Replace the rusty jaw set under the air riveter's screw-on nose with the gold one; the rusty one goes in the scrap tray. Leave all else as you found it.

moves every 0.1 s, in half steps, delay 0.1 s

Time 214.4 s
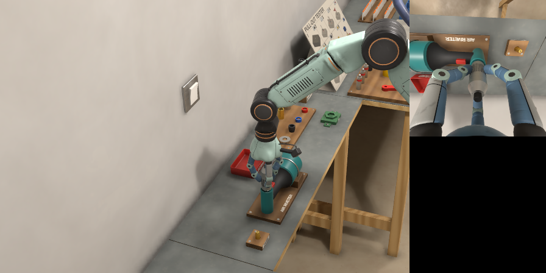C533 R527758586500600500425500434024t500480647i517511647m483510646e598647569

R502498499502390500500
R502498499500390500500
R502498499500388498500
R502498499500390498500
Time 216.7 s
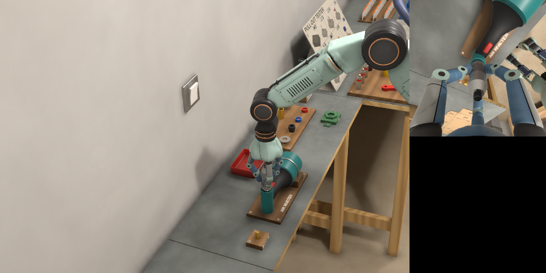C533 R527758585500600500589500455025t500479647i519510647m484511646e598647569

R502498500500586500500t500495500i503503500m495502500
R500500500500606502500t500495499i504503499m494502500
R500500500500612502500
R500500500498616500500
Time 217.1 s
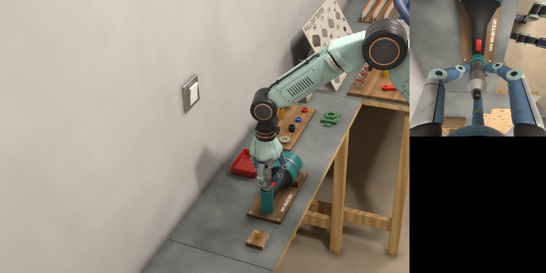C533 R527758586500600500551500414034t500474647i522513647m479513646e599647569

R500500500498614500500t500501500i501500500m499500500
R500500500500616502500t500501500
R500500500500616502500
R500500500498614500500
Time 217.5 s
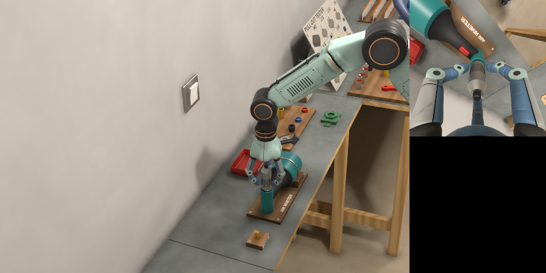C533 R527758586500600500467500406038t500473646i524513647m477513646e599647569

R500502500498616500500
R500500500500618500500
R500500500500614502500
R500500500500612502500
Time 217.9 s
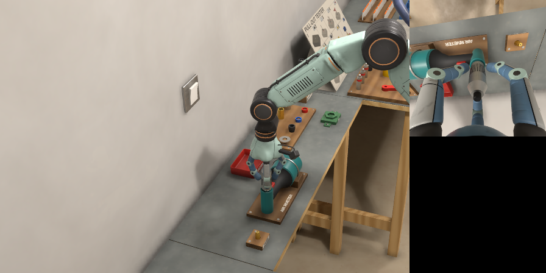C533 R528758586500600500406500465038t500474646i524513647m477513646e598647569

R500500500498596500500
R500500500498574500500
R500500500500542500500
hold
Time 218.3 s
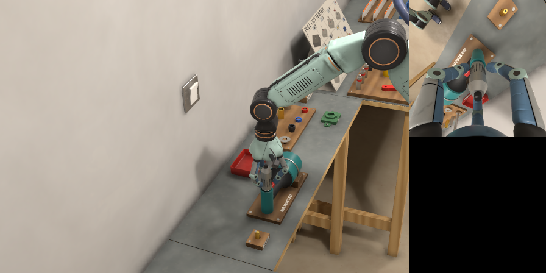C533 R527758586500600500406500535038t500474646i524513647m477513646e598647569

hold
hold
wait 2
R500502500
hold
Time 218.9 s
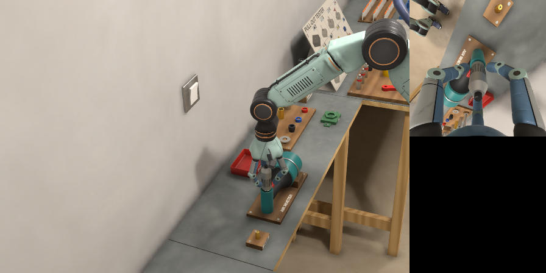C533 R528758586500600500408500540038t500474646i524513647m477513646e598647569

hold
hold
Rt500504500i495498500m504498500
hold
Rt500504500i495498500m504498500
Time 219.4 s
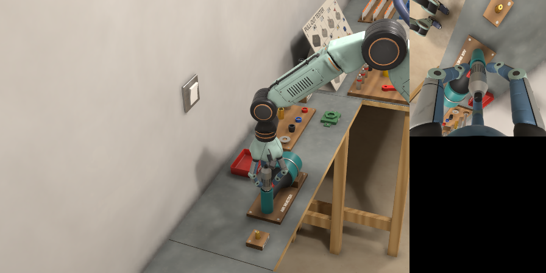C533 R528758586500600500408500540034t500475646i522513647m478512647e598647569

Rt500504500i495497500m504498500
Rt500504500i496497500m504498500
R500500500500494500500t500504500i500499500m500500499
R500500500500470500500t500503499i495497498m505497498
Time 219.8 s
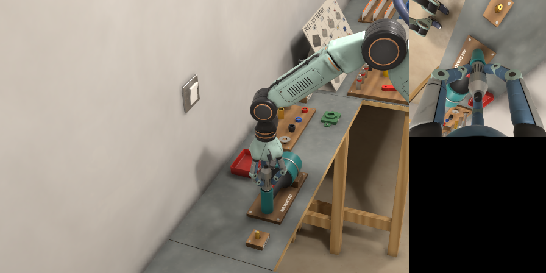C533 R528758586500600500408500539027t500479647i518511647m480511647e598647569

R500502500500442500500t500508496i487493493m512493494
R500500500500414500500t500513493i481489489m520490490
R500500500500394500500t500514493i481489489m521490489
R500498500502386500500
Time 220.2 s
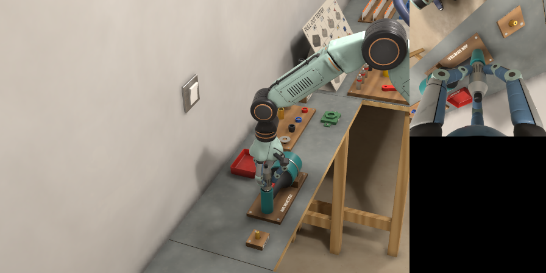C533 R528758586500600500402500480024t500481646i517510646m481509646e598647569

R498498500502386500500
R498498500500386498500m520491490
R498498500500386498500m520492490
R498498500500386500500
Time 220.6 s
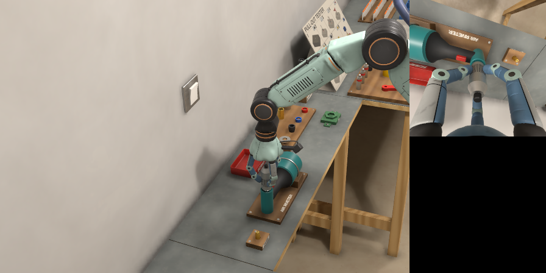C533 R528758586500600500452500412024t500481646i517509646m481509646e598647569

R499498498502386500500
R499498498502386500500
R499498498500384498500
R500498498500382498500
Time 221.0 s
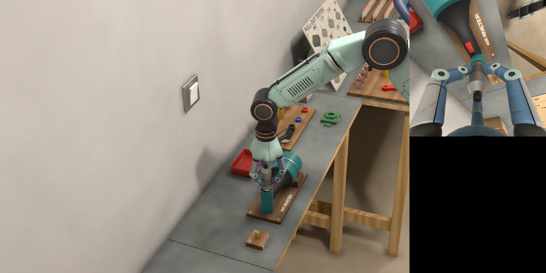C533 R527758586500600500525500403024t500481646i517509646m482510646e599647569

R500498498500388500500
R500498500500406500500
R500498500502428500500i480492490
R500496498500458500500
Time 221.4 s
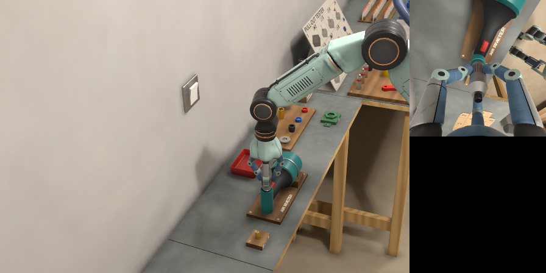C533 R527758586500600500585500448024t500481646i517509646m482510646e598647569

R500494498
R500490500
R500488500
hold
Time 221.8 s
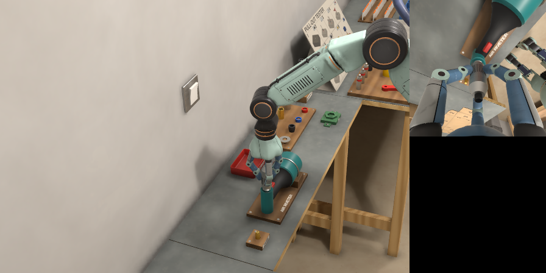C533 R527756586500600500591500459024t500481646i517510646m482510646e599647569

hold
hold
R500490500500510500500
R500478498500524500500
R500456498500546500500
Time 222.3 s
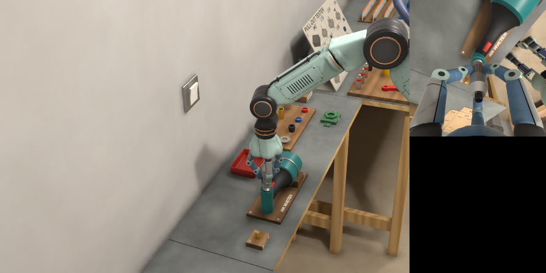C533 R527755586500600500590500456024t500481646i517510646m482510646e599646569

R498436500500566500500
R483428494500580500500
R465434485500588500500
R440460477500590500500
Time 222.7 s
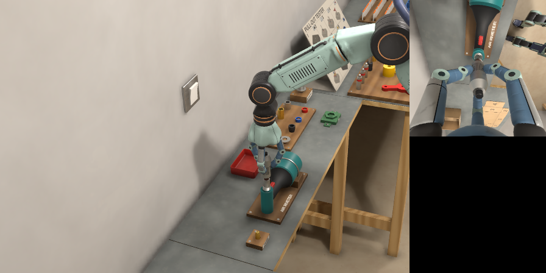C533 R526743585500600500561500420024t500481646i517510647m482510646e603644567

R423490470500590502500
R423526470500592502500i479492489
R436556476498590501500
R455582482498590501500
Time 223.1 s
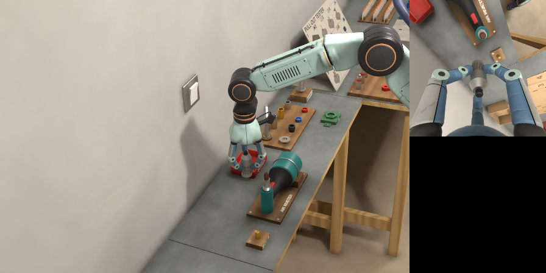C533 R510742578500600500488500401024t500481645i517510647m482510646e590654565

R468602488500592502500
R474612489500594502500
R477610492500592502500
R481600493500590502500
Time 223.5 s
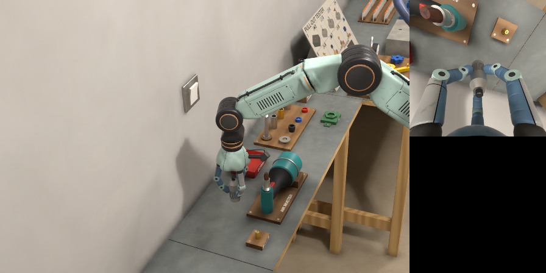C533 R502764575500600500427500431024t500482645i517510647m481510646e580666565

R487590495500590502500
R494568499500584502500m521492490
R498548500500576502500
R500526500500554502500
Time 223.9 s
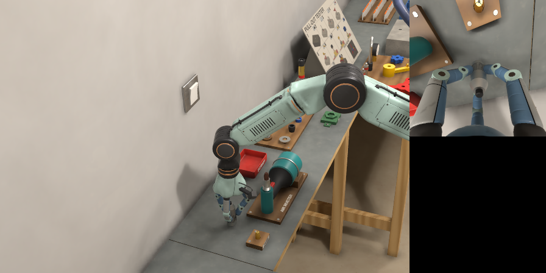C533 R500781574500600500402500482024t500482645i517510647m481510646e575674565

R500516500498534500500
R500516500499516498500
hold
R500514500500500500500t500511495i478494489m518489490
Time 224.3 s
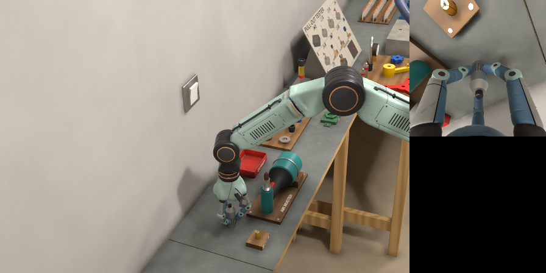C533 R500783574500600500401500511023t500482645i518509646m483512646e574676566

hold
hold
Rt500509496i484494493m514492493
Rt500503499i494499498m505497498
R500512500500498498500t500499500i501501500m499501500
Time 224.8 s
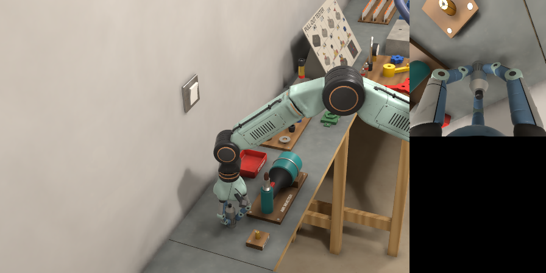C533 R500783575499600500401499511024t500481645i519509646m483512646e574675566

R500508500t500497500i502502500m497502500
R500496500500502500500t500495500i504503500m496502500
R500480500500506500500t500493500i504504500m495502500
R502454499500510500500t500494501m496501501
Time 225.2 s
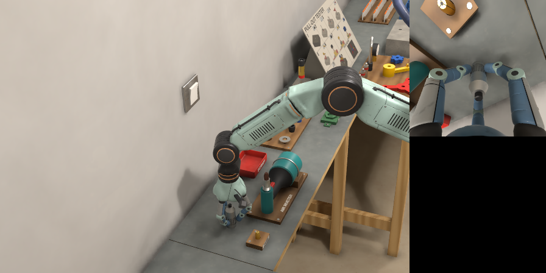C533 R500783574500600500401500513032t500477645i522511646m480514646e574676566

R504428499500516500500
R512406503500520500500
R520396509500522500500
R533392515498522500500
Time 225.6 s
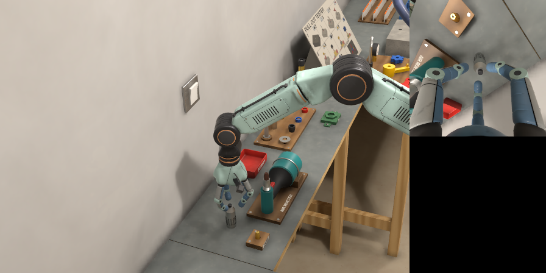C533 R501766575499600500403499525039t500472646i524513646m476515647e579668565

R547398518499522498500
R562420524500524498500
R573444529500524500500m499499500
R579480532500522500500
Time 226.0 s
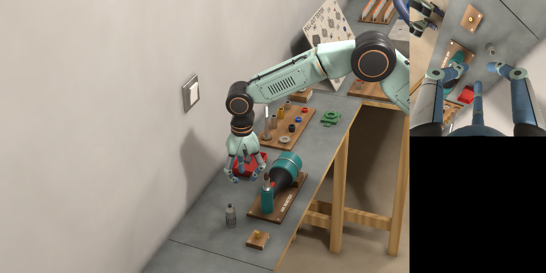C533 R513747580499600500409499542039t500472646i524513646m476515647e591653566

R575516529500522498500
R552540521499520498500
R530548514499518498500
R513542505500514498500
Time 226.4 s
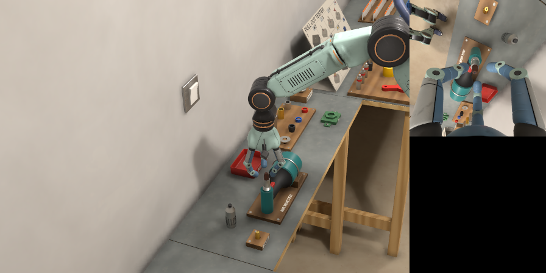C533 R526750585500600500417500556040t500472646i524513646m476514647e601645568

R504528501500508500500
R500514500500504500500
hold
hold
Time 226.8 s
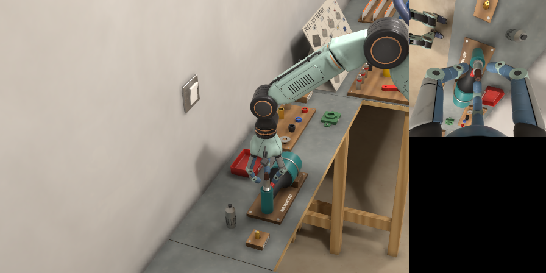C533 R527756586500600500420500560040t500472646i524513646m476514647e599646569

hold
Rt500505500i496499500m505498500
hold
Rm505498500
Rt500505500i497498500m505497500
Ri497498500m504497500
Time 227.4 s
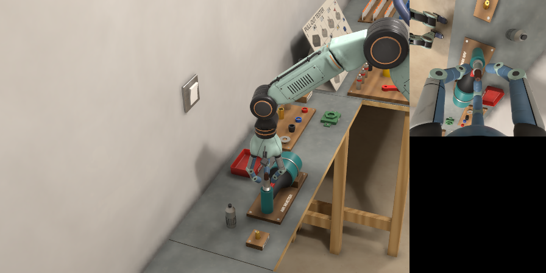C533 R527756586500600500420500560031t500477646i521512646m480512647e599646569

Rt500504500m505497500
Rt500505500i497498500m505497500
Ri497498501m505497500
Rt500505500i497498500m505497499
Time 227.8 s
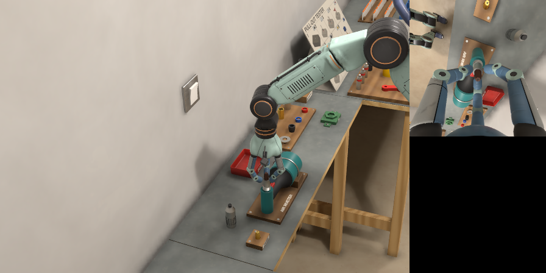C533 R527756586500600500420500560021t500482646i518511646m485509647e599646569

Rt500505500i496498500m505497499
Rt500505500i496497500m501500500
Rt500499500i496497500
Ri496497500
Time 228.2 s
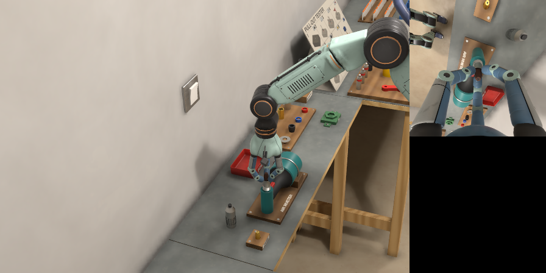C533 R528755586500600500420500560012t500487647i514508647m488507647e599646569

Rt500502499i499500499m502499499
Rt500506498i495498497m506496497
Rt500508497i493496496m509495495
R500498500500502500500
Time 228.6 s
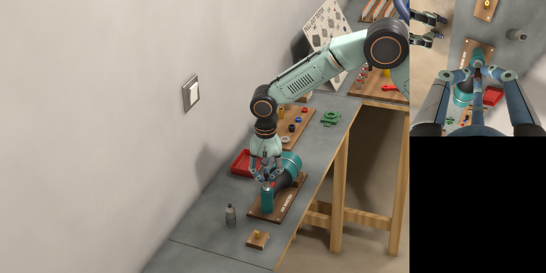C533 R527756586500600500420500560011t500487647i512507646m488507647e599646569

R500494500500504500500t500507497i493495496m509495495
R500480500500508500500t500507497i492495496m510494495
R500458500501514502500t500508496i491495495m511494494
R500446502502518507500i490494494m512493494
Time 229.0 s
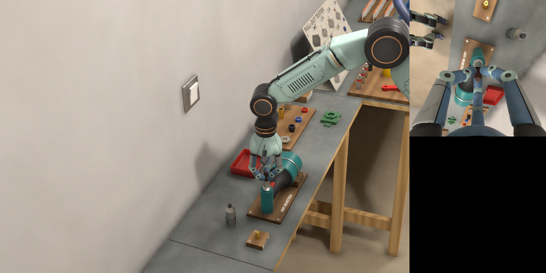C533 R528754586500600500422500563009t500488646i512507646m489507646e600646568

R502446507506518510500
R499458527511520515500
R495476554512522519500
R490490582510522519500
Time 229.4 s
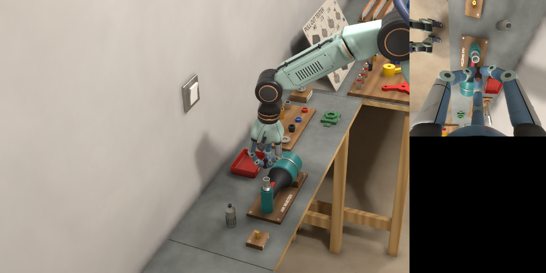C533 R527742590491599506434489574009t500488646i512506646m489507647e608640567

R488498604508520517500
R486502614506520516500
R485506618506520516500
R487518608505520514500t500509496i490495495m511494493
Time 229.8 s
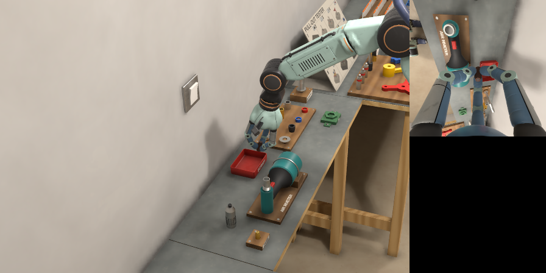C533 R523742613480597513449478583009t500488646i512506646m489507647e607643575

R488540596505520514500
R489566584504520516500
R491588570502520515500
R493596560502518515500
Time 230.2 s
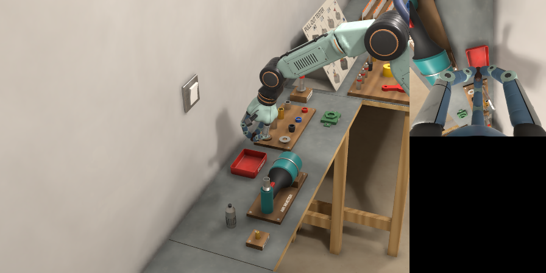C533 R521753633472594519465472589009t500489646i511507646m489507646e602651584

R493594552502516515500
R494576540501514513500
R497552528502510509500
R498530516501506504500
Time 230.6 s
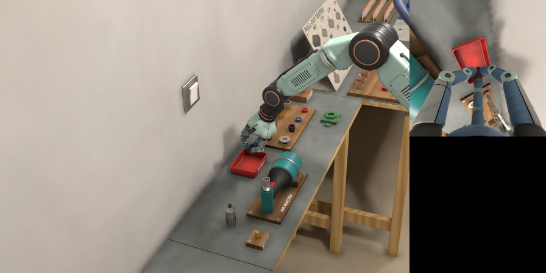C533 R519770644466591523478468592009t500489646i511507646m489507646e596659591

R499512504501502502500
hold
hold
R500500500
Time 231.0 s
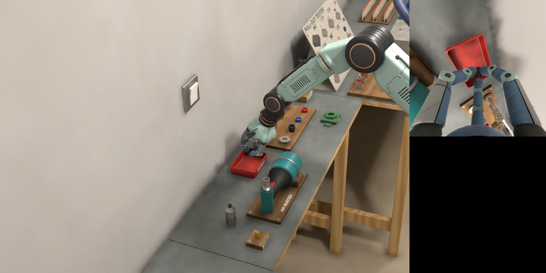C533 R519773645465591525480467592009t500489646i511507646m489507646e596660591

R498504501
R495512503i489496495m512494494
R490522506
R485532509
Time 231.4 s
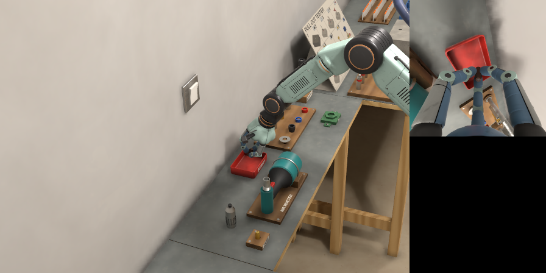C533 R518775646465591525480467592009t500489646i511507646m489507647e595662592

R488540507
R490540506
R495534503
R500522502
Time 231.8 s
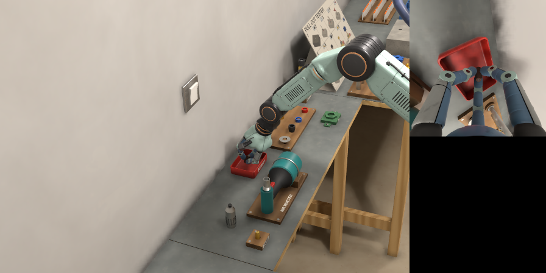C533 R516783647466591524480467592009t500489646i511508646m489508647e592667594

R500512500
hold
hold
hold
Rt500504498i495497498m506497497
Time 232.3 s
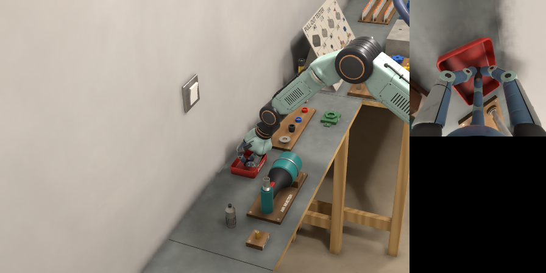C533 R516785647465591525480467592009t500489646i511508646m489508647e590670595

R500498500t500501500i499500500m501500500
R500496500500498500500t500498500i502501500m498501500
R500496500t500496500i503502500m496502500
R500490500500498500500t500490499i508504499m493504499
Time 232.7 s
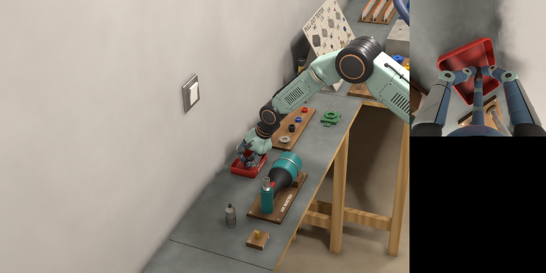C533 R516785647465591524479467592013t500488647i513508647m488509647e591669595

R500478498500496498500t500491500
R501456490503492497500i504502500m495502500
R500436475503488495500m498500500
R502422451502486492500
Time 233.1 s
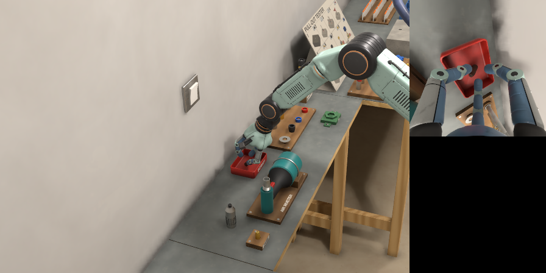C533 R516776644466591524473466590028t500478646i519512646m481512646e593663592

R504420429501486490500
R502420412501484488500
R501422405499484487500
R502426403497484487500
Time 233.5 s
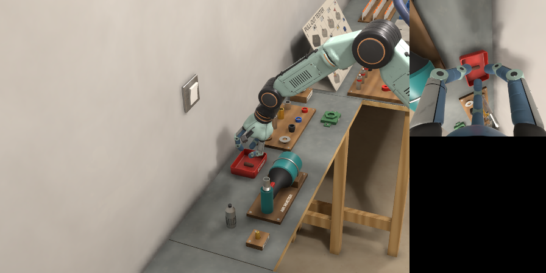C533 R516758626470593521460468586028t500478646i519512646m481511646e600651581

R502430402497484487500
R504444396497484487500
R504460387495484486500
R501480383494484484500
